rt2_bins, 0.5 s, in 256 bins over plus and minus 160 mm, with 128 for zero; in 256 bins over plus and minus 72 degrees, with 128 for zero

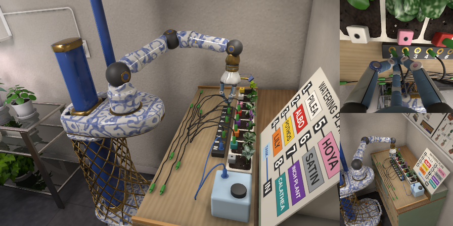R 527 177 90, -8 -11 -99, -43 -89 13, 0, tips 0 -4 147, 6 4 148, -6 4 148. Base. Camera 622 -910 661, -31 81 -50, 95 29 -11

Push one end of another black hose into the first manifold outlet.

0 128 128 127 129 128 128 255 128 118 135 140 135 139 115 135 139 128 128 128
